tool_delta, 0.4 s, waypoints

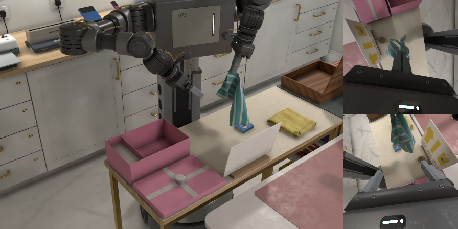R 73 755 1377, 63 70 32, 45 0 -89, 103. L 232 711 1442, -25 97 -3, -14 0 99, 2. Base. Camera 1053, 0 54 84, 100 1 0

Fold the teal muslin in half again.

R523517525507500492501 L499500500500500500503 B500500500
